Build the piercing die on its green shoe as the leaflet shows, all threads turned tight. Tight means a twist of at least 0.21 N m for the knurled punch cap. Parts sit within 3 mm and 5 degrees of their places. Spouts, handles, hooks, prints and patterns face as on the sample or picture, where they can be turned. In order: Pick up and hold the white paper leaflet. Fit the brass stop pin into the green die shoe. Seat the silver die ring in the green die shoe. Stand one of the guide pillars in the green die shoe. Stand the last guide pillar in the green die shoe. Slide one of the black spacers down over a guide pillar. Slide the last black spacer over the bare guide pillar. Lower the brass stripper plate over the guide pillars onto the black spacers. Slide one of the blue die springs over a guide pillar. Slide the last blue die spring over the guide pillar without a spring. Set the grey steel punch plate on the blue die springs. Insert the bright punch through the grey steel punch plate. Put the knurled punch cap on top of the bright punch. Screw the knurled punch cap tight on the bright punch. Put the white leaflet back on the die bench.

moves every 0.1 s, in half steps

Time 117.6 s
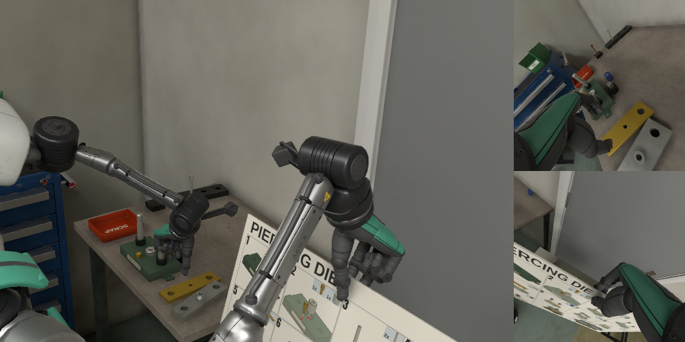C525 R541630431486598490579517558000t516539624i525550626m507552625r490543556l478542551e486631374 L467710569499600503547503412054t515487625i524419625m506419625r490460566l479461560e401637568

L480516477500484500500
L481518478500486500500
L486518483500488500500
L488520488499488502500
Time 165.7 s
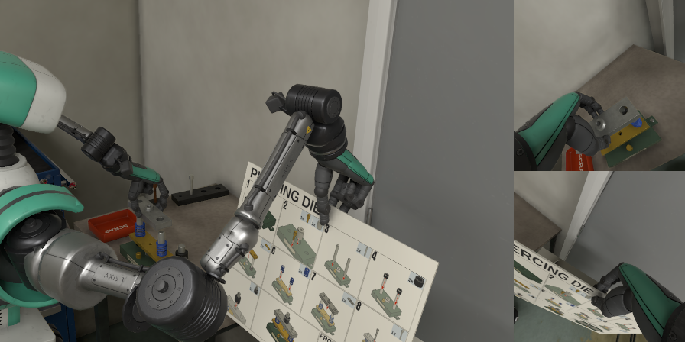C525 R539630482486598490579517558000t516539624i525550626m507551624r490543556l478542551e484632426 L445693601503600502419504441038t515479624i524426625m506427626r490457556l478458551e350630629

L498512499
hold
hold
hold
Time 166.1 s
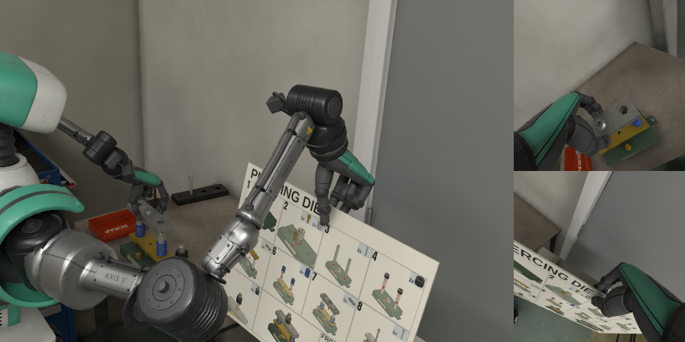C525 R539630482486598490579517559000t516539624i525550626m507551624r490543556l478542551e484632426 L445695601502600502420503440038t515479624i524426625m506427626r490457556l478458551e352631629

hold
hold
hold
L502506501
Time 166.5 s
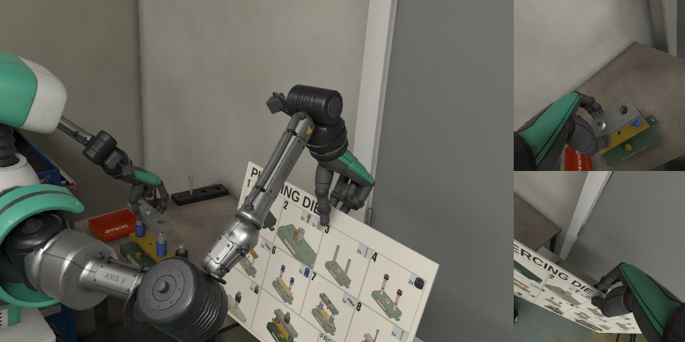C525 R540630482486598490579517558000t516539624i525550626m507551624r490543556l478542551e484632426 L445695601502600502420503440038t515479624i523426625m506427626r490457556l478458551e352631629

L501514503498498499500
L501512503
L502502501
L499498497
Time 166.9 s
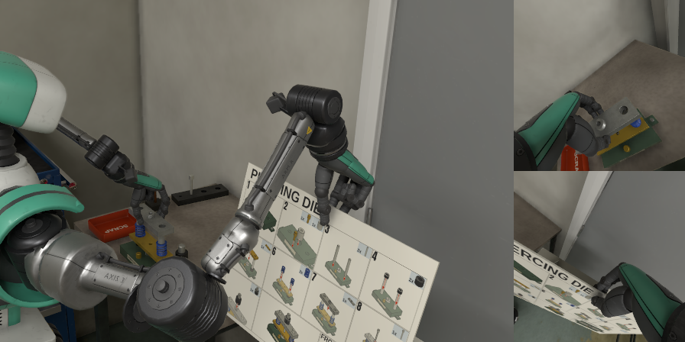C525 R540630482486598489579517558000t516539624i525550626m507551624r490543556l478542551e484632426 L446698601503600501420503440038t515479624i523427625m506427626r490457556l478458551e353632630

L497498497
L496498498
L496498500
L499500502
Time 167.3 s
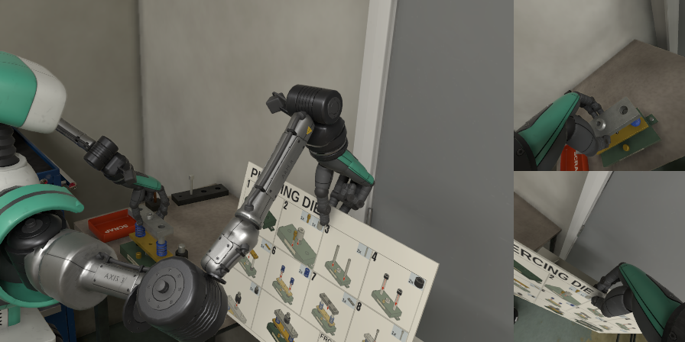C525 R540630482486598490579517558000t516539624i525550626m507551624r490543556l478542551e484632426 L446698601503600501420503440038t515479624i523427625m506427626r490457556l478458551e352632630

hold
L500498500
hold
hold
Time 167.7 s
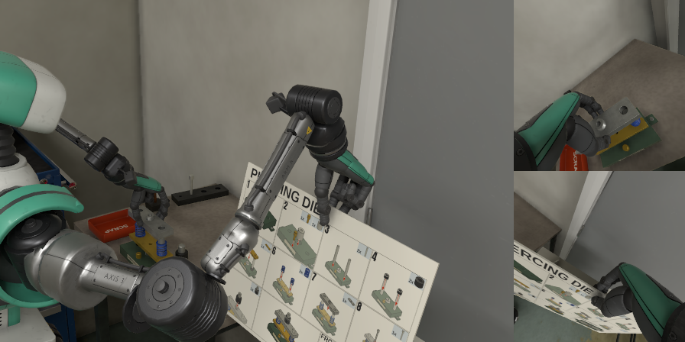C525 R539630482486598490579517558000t516539624i525550626m507551624r490543556l478542551e484632426 L446699601502600501420503440038t515480624i523427625m506427626r490457556l478458551e353632630

hold
L498510499500502500500
L497524501500504500500
L497524503500504500500
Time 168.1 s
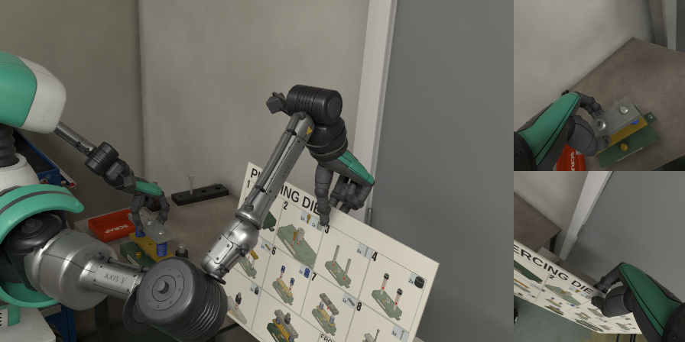C525 R540630482486598490579517558000t516539624i525550626m507551624r490543556l478542551e484632426 L446703601502600501419503441038t515480624i523427625m506427626r490457556l478458551e353633630

L497516503
L497512501
L497508501
L498502499500502500500
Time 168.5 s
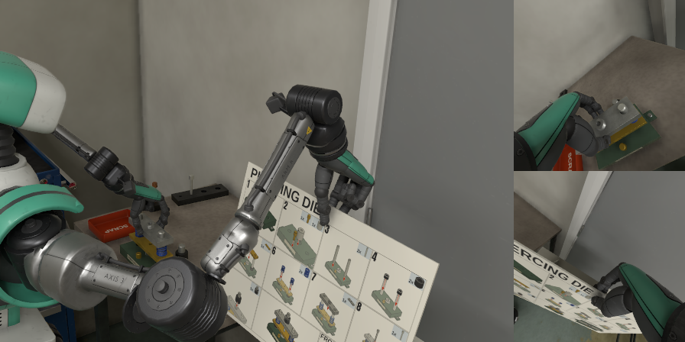C525 R539630482486598490579517559000t516539624i525550626m507551624r490543556l478542551e484631426 L446705601503600501419503442038t515480624i523427625m506427625r490457556l478458551e353635630

hold
hold
L499504502t501472492i499513497m500513496
L499500502t500490498i500505499m500505499
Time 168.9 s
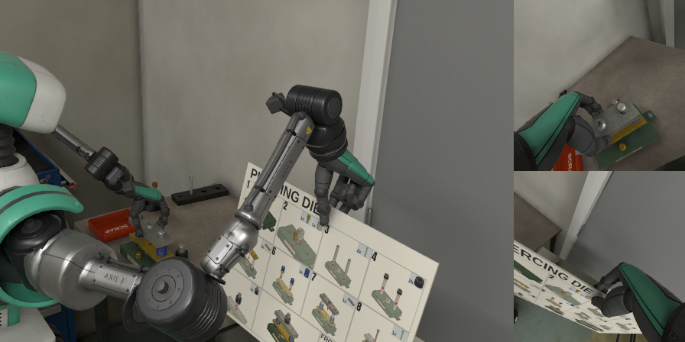C525 R539630482486598490579517559000t516539624i525550626m507551624r490543556l478542551e484632426 L446705601503600501418503442038t515480624i524427625m506427625r490457556l478458551e353635630

L497498501t500501500i500499500m500499500
Lt500501500i500499500m500499500
L498498499t500501500i500498500m500498500
Lt500501500i500498500m500498500
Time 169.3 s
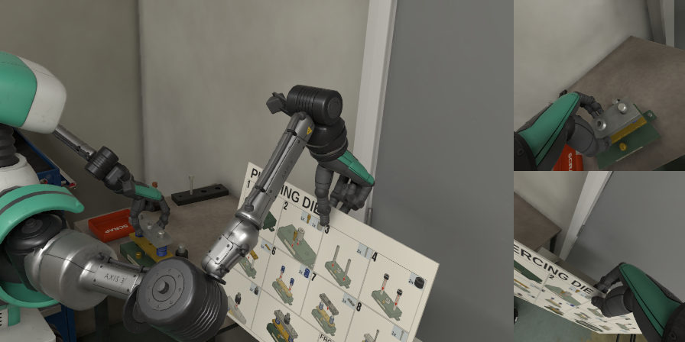C525 R539630482486598490579517558000t516539624i525550626m507551624r490543556l478542551e484632426 L446705601502600501418503442043t515483624i524424625m506425626r490457556l478458551e353635630

Lt500506500i500494500m500495500r500501501l500501501
Lt500508500i500492500m500493500r500500503l500500503
Lt500505500i500495500m500495500r500501504l501502505
Li500499500r500501503l500501503
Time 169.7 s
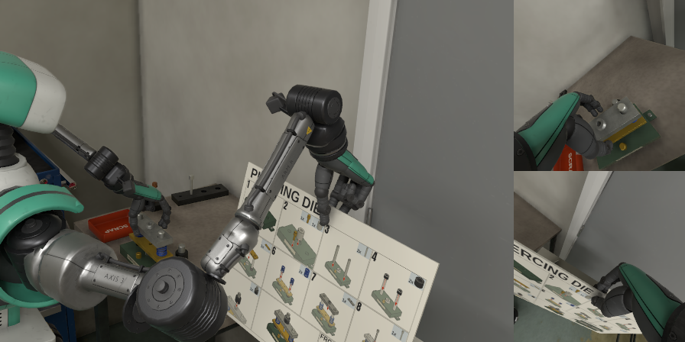C525 R539630482486598490579517559000t516539624i525550626m507551624r490543556l478542551e484632426 L445705601502600501418503442056t515489624i524418625m506418626r490458560l478460555e353635630

L499496502t500499500r500503504l501502504e500490500
L499480502r500502504
L498464499l501501503
L498462499r500500502
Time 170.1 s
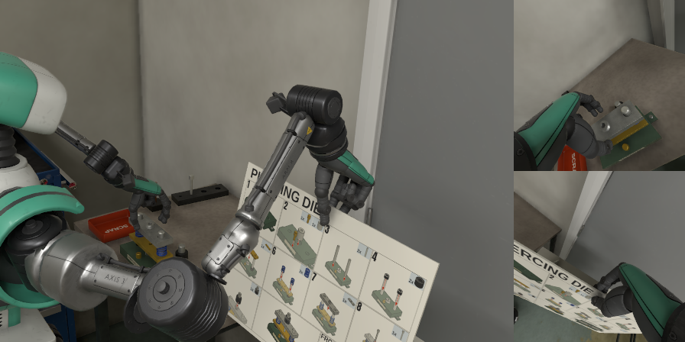C525 R540630482486598490579517558000t516539624i525550626m507551624r490543556l478542551e485632426 L445700602502600501418503442055t515488624i524418625m506418626r490460564l479461559e352633630

L498472499r500500502l500500501
L500484500
hold
hold
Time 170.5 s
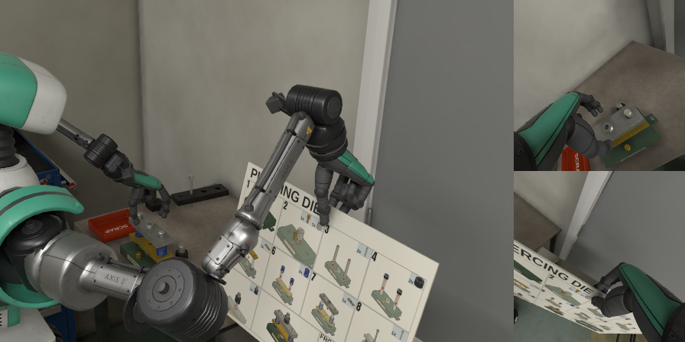C525 R539630482486598490579517559000t516539624i525550626m507551624r490543556l478542551e485632426 L446697601502600501418503442055t515488624i524418625m506418626r490460566l478461559e351632630

hold
hold
Lt500503500i499496501m500505498
Lt500510501i497488501m499522488
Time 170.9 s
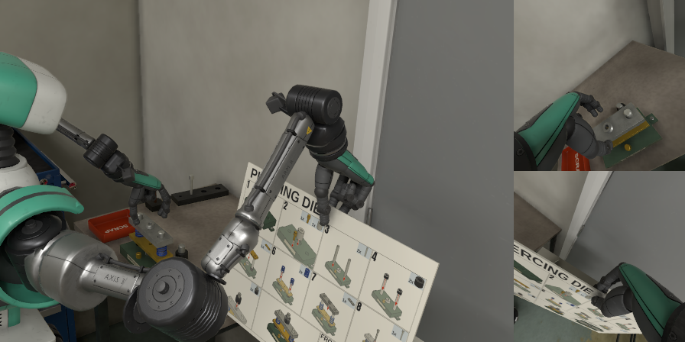C525 R539630482486598490579517559000t516539624i525550626m507551624r490543556l478542551e485632426 L446697601502600501418503442056t515489624i524417625m506419625r490460566l478461559e351632630

Lt500518500i494482500m499534470
Lt500520499i494482498m500528460
Lt500514498i495488497m501515463
Li497495498m501505482
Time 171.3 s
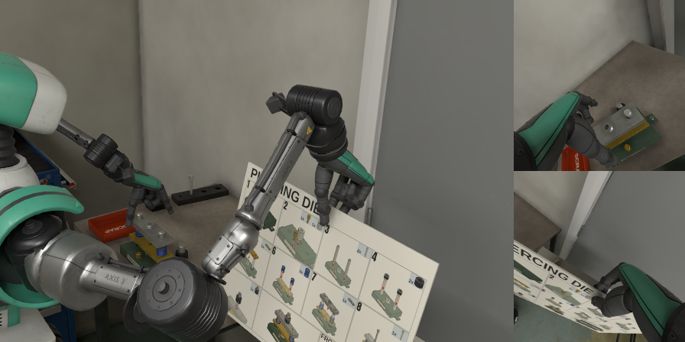C525 R539630482486598490579517558000t516539624i525550626m507551624r490543556l478542551e485632426 L446697601502600501418503442071t515511623i516396624m506455579r490460566l478461559e351632630

Lm500502493
Lm500500497
L499496502m500500497
L502484514
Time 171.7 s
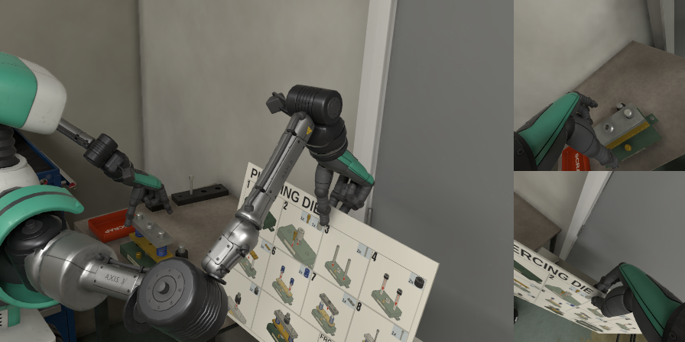C525 R539630482486598490579517558000t516539624i525550626m507551624r490543556l478542551e485632426 L446697602502600501418503442071t515512623i515397625m506456575r490460566l479461559e351632630

L504472530t500493502i500503501
L508476550t500487502i500508501
L510488564t500485501i500512500
L512496569t500489500i500510500
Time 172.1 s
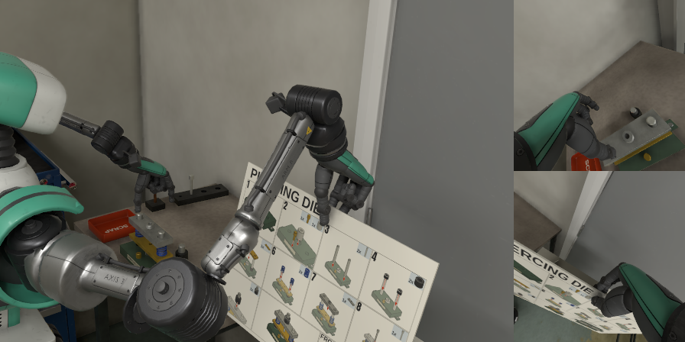C525 R539630482486598490579517559000t516539624i525550626m507551624r490543556l478542551e485632426 L448693613502600501418503442051t515498625i515409626m506457574r490460566l479461559e347632629

L513500572t500492499i500509499e493498497
L515500573498500499500t500490500i500511500
L514500575t500488500i500511500
L512502574500500500500t500489500i500512500
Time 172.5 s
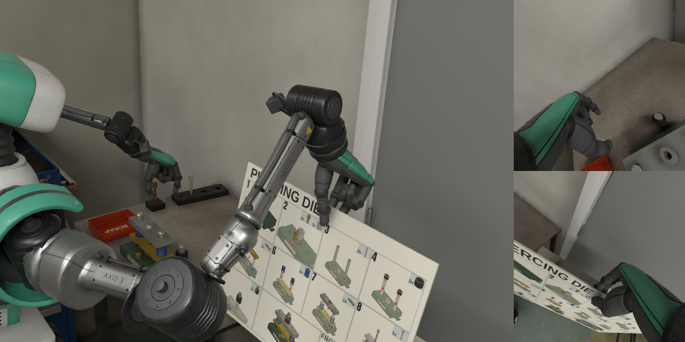C525 R539630482486598490579517558000t516539624i525550626m507551624r490543556l478542551e484631425 L451693629502600500418502442032t515486625i515421626m506457574r490460566l479461559e345632629

L512502574t500491500i500512500
L515500573500500500500t500491500i500507500
L515500573t500492500i500505500
L512500574t500498499i500505499r500499500
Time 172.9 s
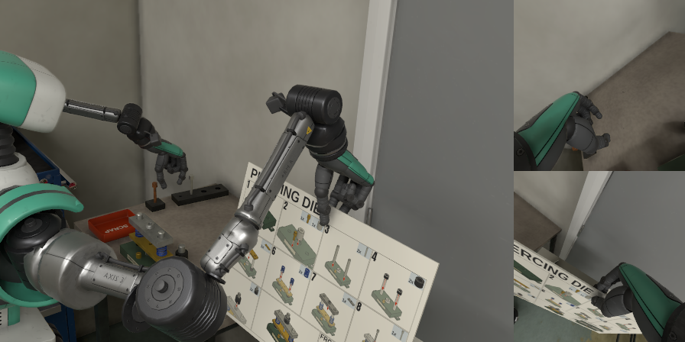C525 R539630482486598490579517558000t516539624i525550626m507551624r490543556l478542551e484631425 L455694645502600500418501442017t515476625i516431626m506457574r490460566l479461559e348632629

L512500574500500500500t501487497i502517496m500500498r500499498l500500498
L512500574t500498500i500502500m500499500r500500501l501500500e529492504
L513502572t501488498i501508498m500500499r500500499l501500499
L514500575t499504501i498492502m500500501r500500501l500500501
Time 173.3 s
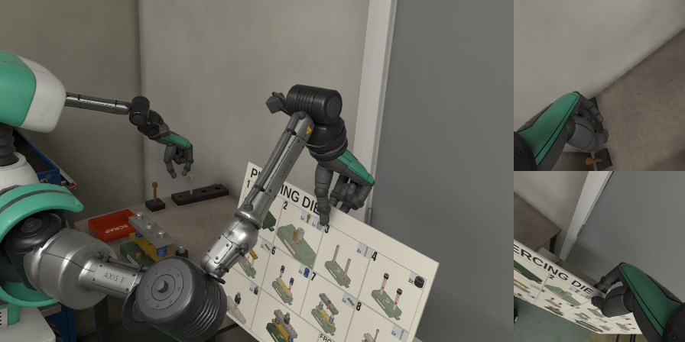C525 R539630482486598490579517559000t516539624i525550626m507551624r490543556l478542551e484631425 L458694661501600500418501442004t516467623i517440624m506456573r490460565l479461558e353631630

L512502574l500500501
L513500572500500500500r500500501
L513502572
L513502572
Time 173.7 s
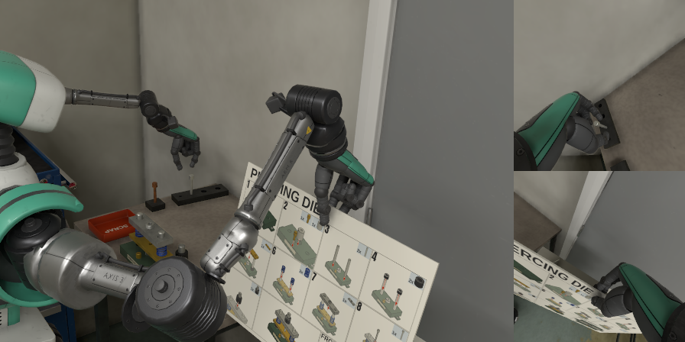C525 R539630482486598490579517558000t516539624i525550626m507551624r490543556l478542551e484631425 L461695677501600500418500442014t515473624i515433626m506456574r490460566l479461560e362633630

L512502569
L509510557
L507520543
L506524529502500501500
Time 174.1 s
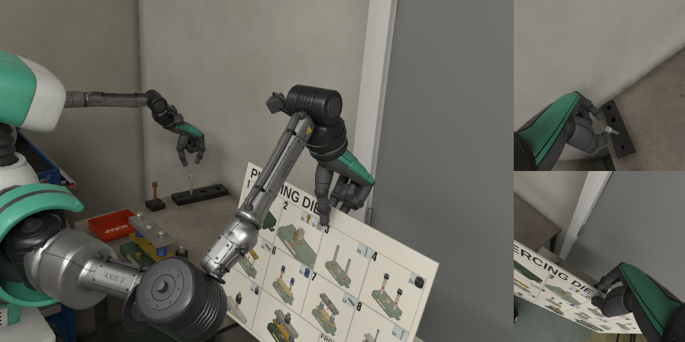C525 R539630482486598490579517558000t516539624i525550626m507551624r490543556l478542551e484631425 L463698688500600500418500442014t515473624i515433626m506456574r490460566l479461560e371637630

L502524521
L501520512
L500516504
hold
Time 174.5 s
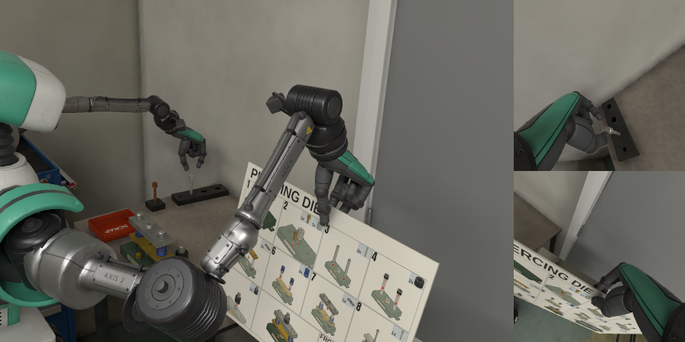C525 R539630482486598490579517558000t516539624i525550626m507551624r490543556l478542551e484631425 L464702690500600500418500442014t515473624i515433626m506456574r490460566l479461560e375639629

L497502501
hold
hold
hold
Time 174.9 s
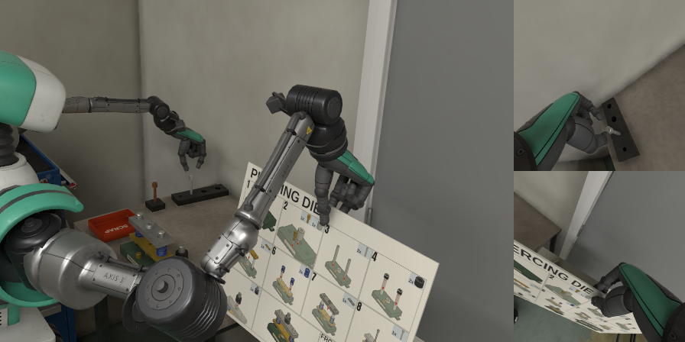C525 R539630482486598490579517558000t516539624i525550626m507551624r490543556l478542551e484631425 L464702691500600500418500442014t515473624i515433626m506456574r490460566l479461560e375640629

L496516500500498500500
L491532500t500497500i500503500e500504500
L493536501t500495500i500506500
L498524499
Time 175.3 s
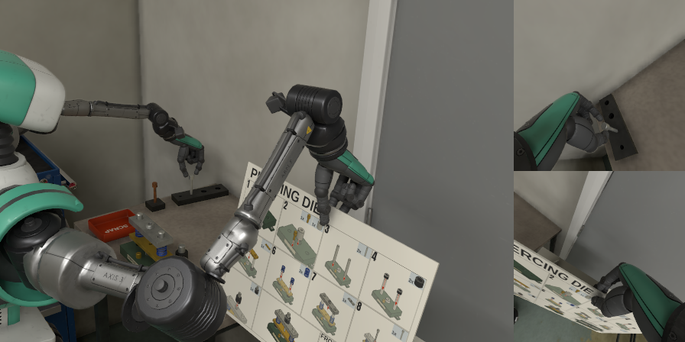C525 R539630482486598490579517558000t516539624i525550626m507551624r490543556l478542551e484631425 L463708691500600500419500442009t515470624i515437626m506456574r490460566l479461560e375641629

L498514499t500496500i500506500
Lt500497500i501506500
Lt500497500i501506500
Lt500498500i500504499
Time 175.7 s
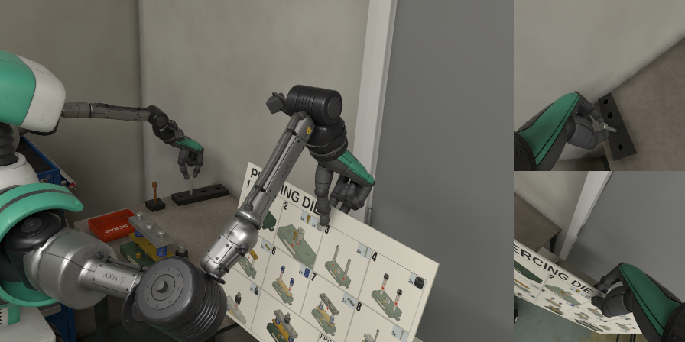C525 R539630482486598490579517558000t516539624i525550626m507551624r490543556l478542551e484631425 L463709691500600500419500442005t515468625i516441626m506456574r490460566l479461560e375641629

Lt501493498i501507497m500500498r500500498l500500499
Lt501488496i502511495m500500497r500500497l501500497
Lt501487495i502512495m500500497
Lt501486496i502513496m500500497r500500497l501499497
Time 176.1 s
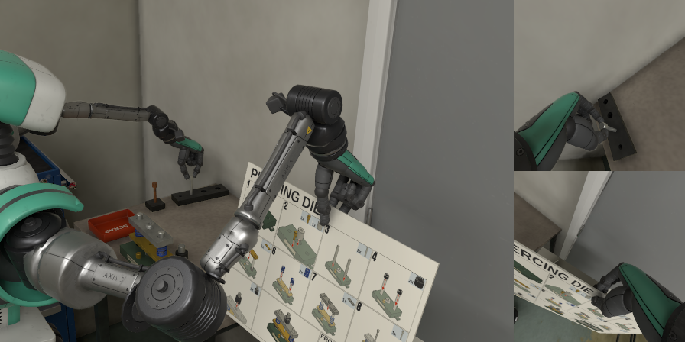C525 R539630482486598490579517558000t516539624i525550626m507551624r490543556l478542551e484631425 L463709691500600500419500442003t515467624i516442625m506456572r490460563l479461557e375641629

Lt501487496m500500497r500500497l501500497
Lm500500497l500500498
Lm500500497r500500497l500500498
hold
L500496500m500500497r500499497l500499498
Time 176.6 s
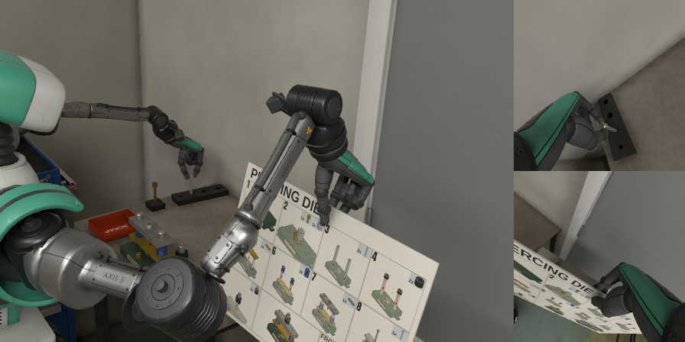C525 R539630482486598490579517558000t516539624i525550626m507551624r490543556l478542551e484631425 L463709691500600500419500442003t515467624i516442626m506456567r490460559l479461554e375641629

L498476499
L498454495500504500500m500500497l500499498
L494440471500510500500m500500497r499499499
L488440440500518500500
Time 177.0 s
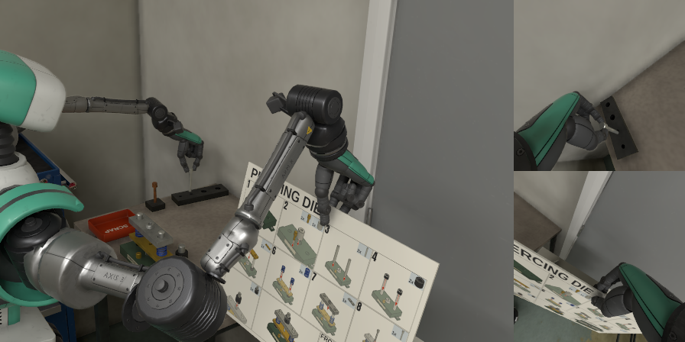C525 R540630482486598490579517558000t516539624i525550626m507551624r490543556l478542551e484631425 L462701688500600501417500444003t515467624i516442626m506456564r490459557l478459552e371638630

L481448417500520500500
L480462405500522500500m500499499r500499499l500499499
L479470398500522500500e435482499
L479470396497520501500e441484495
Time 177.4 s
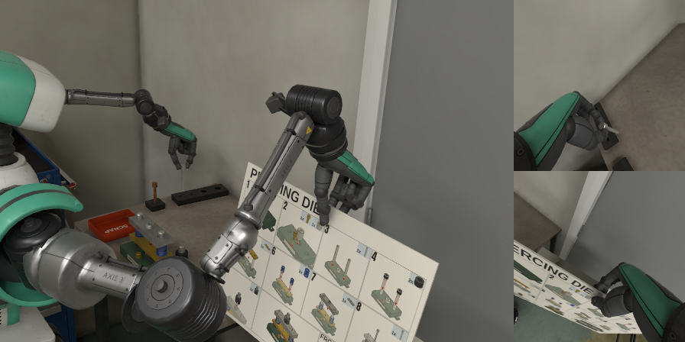C525 R539630482486598490579517559000t516539624i525550626m507551624r490543556l478542551e484631426 L458692669501600502409501458003t515467624i516442626m506455562r490458556l478459551e356633630

L479472396497520501500e448492494
L481470397497522501500
L479472398497522501500
L479472398500520500500
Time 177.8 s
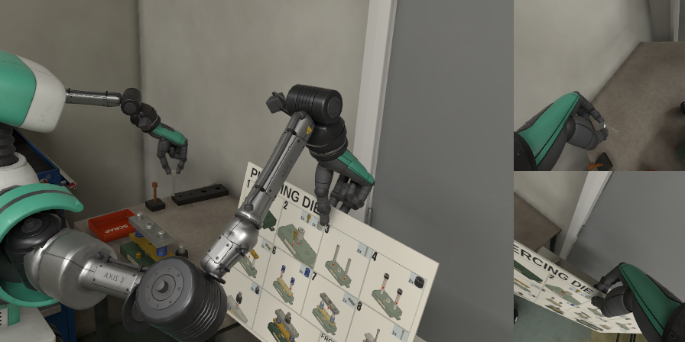C525 R539630482486598490579517558000t516539624i525550626m507551624r490543556l478542551e484631425 L454686647500600501404501472004t515467624i516442626m506455562r490458556l478458551e346632629

L479470396500520500500
L479470396497522501500
L480470399497522501500
L480472399499520502500
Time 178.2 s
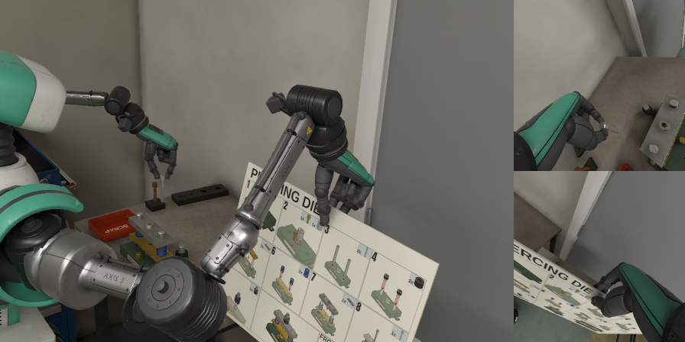C525 R539630482486598490579517558000t516539624i525550626m507551624r490543556l478542551e484631425 L450680625501600501401501487004t515467624i516442626m506455562r490458556l478458551e340633627

L480472399499520502500
L480476405497520501500e495488496
L485494423498520499500
L488514444498518499500
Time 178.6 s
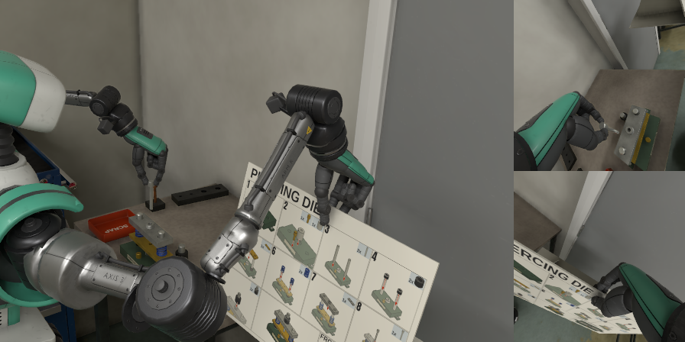C525 R539630482486598490579517559000t516539624i525550626m507551624r490543556l478542551e484631425 L446676606501600501400501501004t515467624i516442626m506455562r490458556l478458551e339631627

L492524470499512502500
L498522490
L501514498498502499500
hold
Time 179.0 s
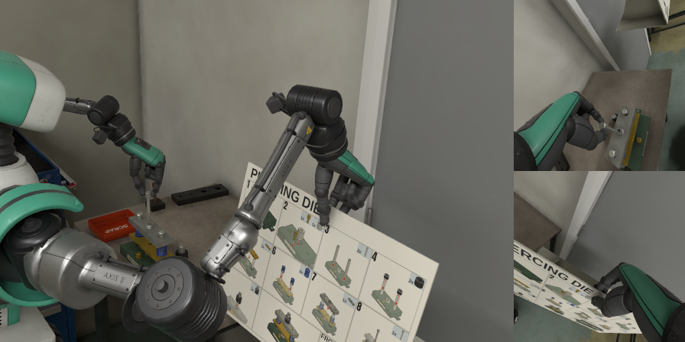C525 R540630482486598490579517558000t516539624i525550626m507551624r490543556l478542551e484631425 L446680602500600501400500507004t515467624i516442626m506455562r490458556l478458551e339632627

hold
hold
hold
hold
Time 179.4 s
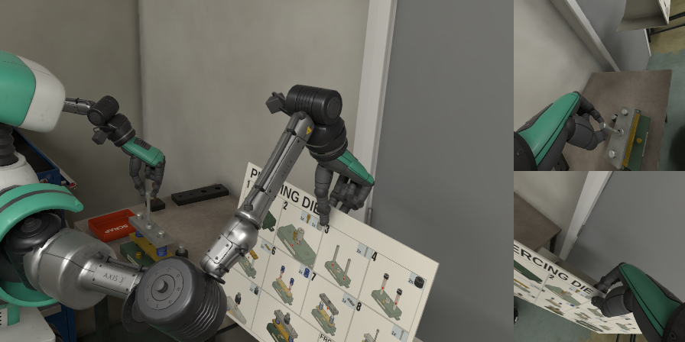C525 R539630482486598490579517558000t516539624i525550626m507551624r490543556l478542551e484631425 L446680601501600500400501507004t515467624i516442626m506455562r490458556l478458551e339632627

hold
L500508500499500497500
L500516500
L500518500499500497500
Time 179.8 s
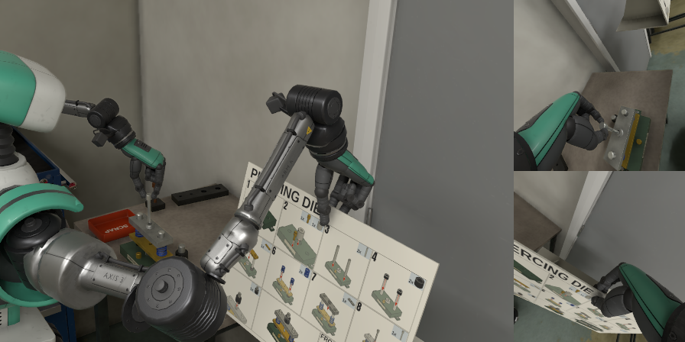C525 R539630482486598490579517558000t516539624i525550626m507551624r490543556l478542551e484631425 L446682602502600500400502507004t515467624i516442626m506455562r490458556l478458551e339633627

L500514500
L500508500
hold
hold
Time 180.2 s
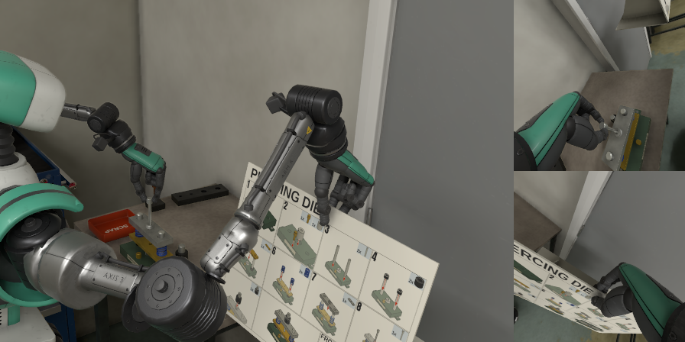C525 R539630482486598490579517558000t516539624i525550626m507551624r490543556l478542551e484631425 L446684602502600499400502507004t515467624i516442626m506455562r490458556l478458551e339634627

hold
L497516501
L497534501
L500546500
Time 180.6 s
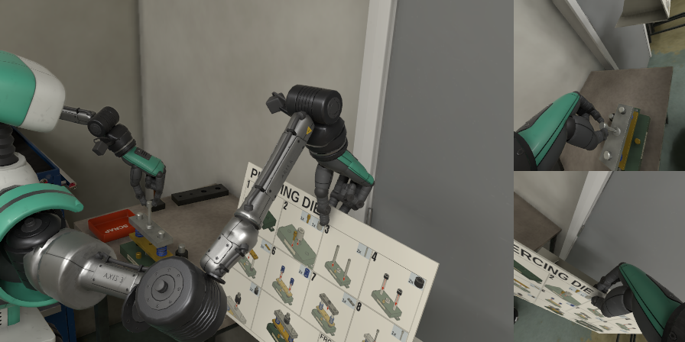C525 R539630482486598490579517558000t516539624i525550626m507551624r490543556l478542551e484631425 L446688602502600499400502507004t515467624i516442626m506455562r490458556l478458551e339635627

L500546500
L500542500
L500534500
L498524499
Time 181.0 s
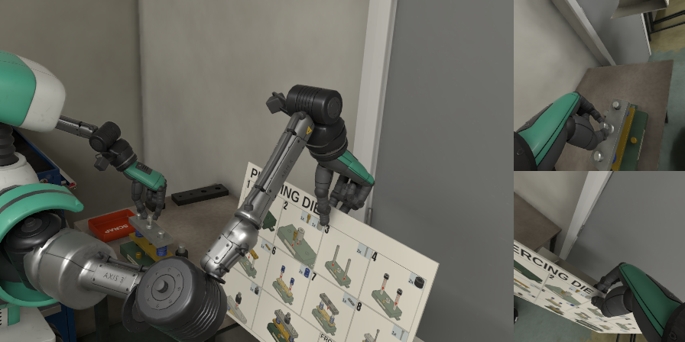C525 R539630482486598490579517558000t516539624i525550626m507551624r490543556l478542551e484631425 L446697602502600499400502507004t515467624i516442626m506455562r490458556l478458551e340637628

L497514501
hold
hold
L500500500t501491498i502510497r500499500
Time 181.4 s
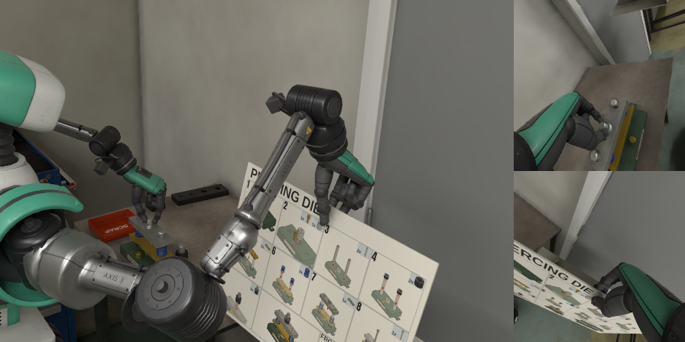C525 R539630482486598490579517558000t516539624i525550626m507551624r490543556l478542551e484631425 L446699602502600499400502507004t515467624i516442626m506455562r490458556l478458551e340637628

Lt500497499i500503499
L500498500t500501500i500499500r500501500
Lt500501500r500501500
Lt500501500i500498500
Lt500502500i500498500
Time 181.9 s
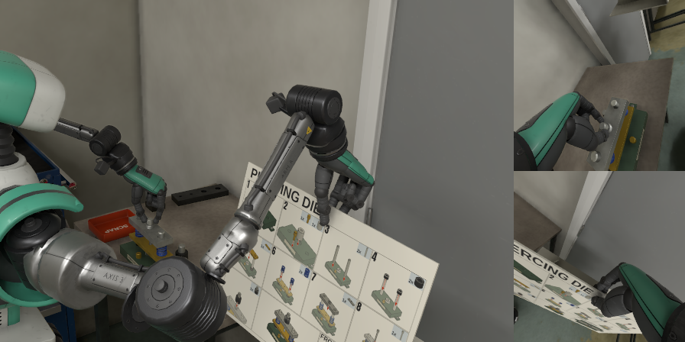C525 R539630482486598490579517558000t516539624i525550626m507551624r490543556l478542551e484631425 L446699602502600499400502507007t515469624i516440626m506455562r490458556l478458550e340637628

L497498501t500505500i499493500m500500502r500500501l500501501
Lt500507500i499492500r500502503l500501503
Lt500504500m500501507r500501506l501502506
Lt500501500i500498500m500502508r500501504
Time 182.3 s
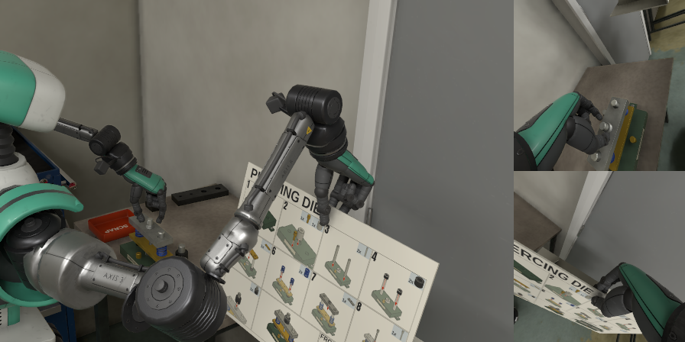C525 R539630482486598490579517558000t516539624i525550626m507551624r490543556l478542551e484631425 L446699602502600499400502507016t515475624i515432626m507456567r490460561l478460555e340637628

L500496500t500498500l500500502
L500480500500502500500m500499503r500500502l500500502
L503462499500508500500t500501500i500498499m500500502e502484501
L521460503500528500500t500508500i500492499m500500502r500500502
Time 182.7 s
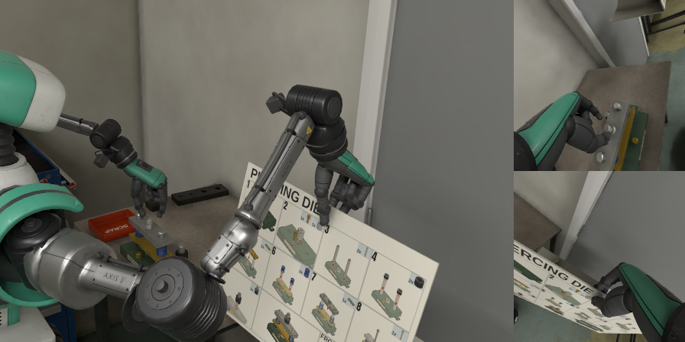C525 R539630482486598490579517559000t516539624i525550626m507551624r490543556l478542551e484631425 L447694602502600500401502512016t515475624i515432625m507456572r490460563l478461557e340636628

L543470507501546503500r500500502l500500502
L566498510501556503500m500500502r500500502
L576528511500558500500r500500502
L564554509501558498500l501500501
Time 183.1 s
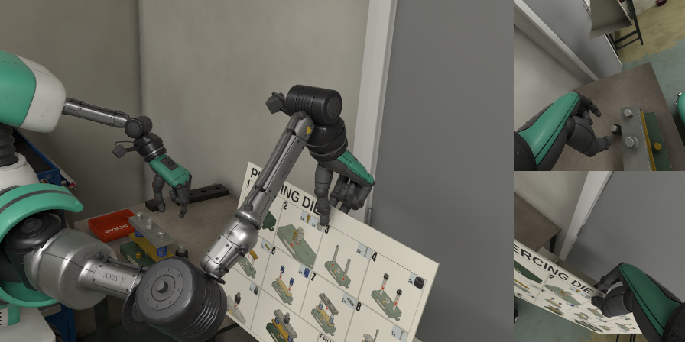C525 R540630482486598490579517558000t516539624i525550626m507551624r490543556l478542551e484631425 L461696604501600500414501550026t515481624i515425625m507457574r490460565l478461559e356633630

L543566507501554498500
L521564503501538498500
L504554500501520498500e527518499
L498538499e512510499
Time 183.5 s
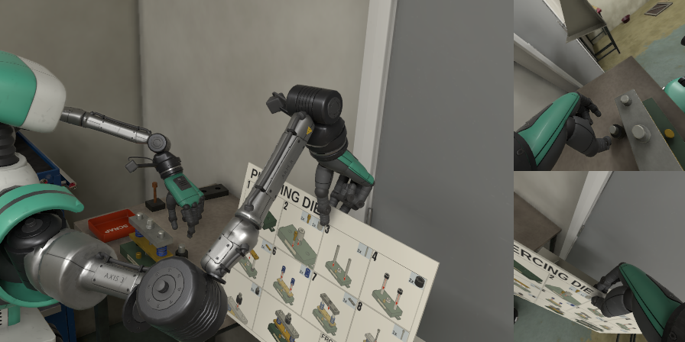C525 R539630482486598490579517558000t516539624i525550626m507551624r490543556l478542551e484631426 L465709604501600500428500570026t515482624i515425625m507457575r490460566l479461560e368639630

L497524501
L497512501
hold
L500498500
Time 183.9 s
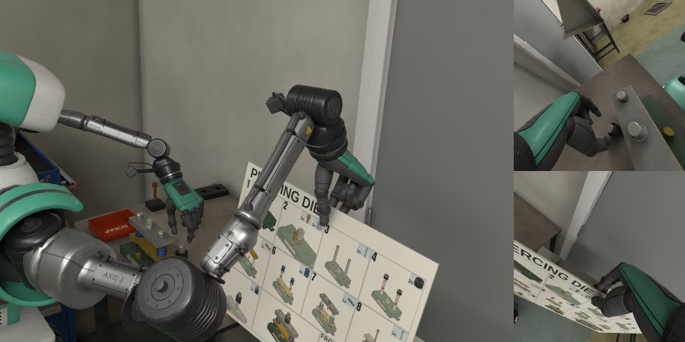C525 R539630482486598490579517558000t516539624i525550626m507551624r490543556l478542551e484631425 L465711604501600500428500569026t515482624i515425625m507457575r490460566l479461560e369641630

hold
hold
hold
L497518501
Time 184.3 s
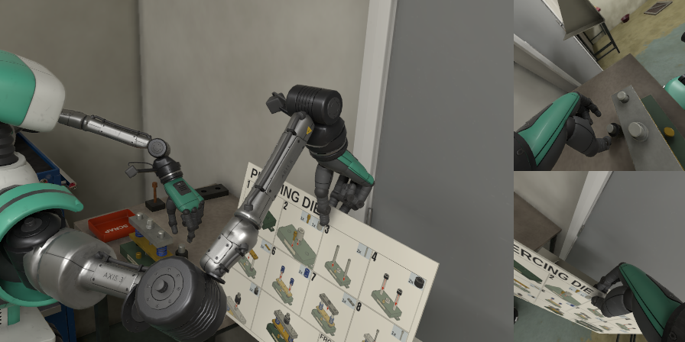C525 R539630482486598490579517558000t516539624i525550626m507551624r490543556l478542551e484631425 L465711604501600500428500569026t515482624i515425625m507457575r490460566l479461560e369640630

L499538502
L499548502
L500546500t500497500i500502500
L498536499t500495500i500504500
